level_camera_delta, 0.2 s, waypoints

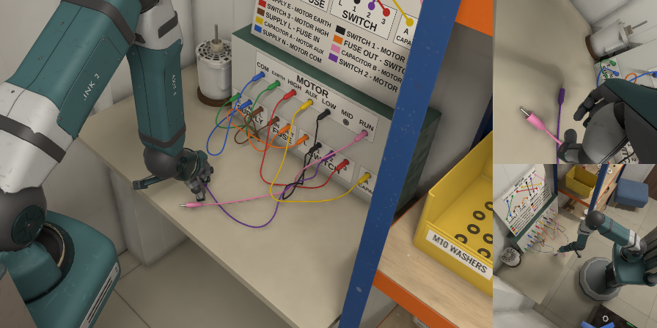R -79 867 812, 31 95 -3, 9 0 100, 8, tips 18 30 107, 18 64 108, 7 43 74. Base. Camera 1717, 1 70 72, 100 -1 0

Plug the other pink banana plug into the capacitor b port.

R494508499500499500501t501500500i500500500m500500500 B500500500
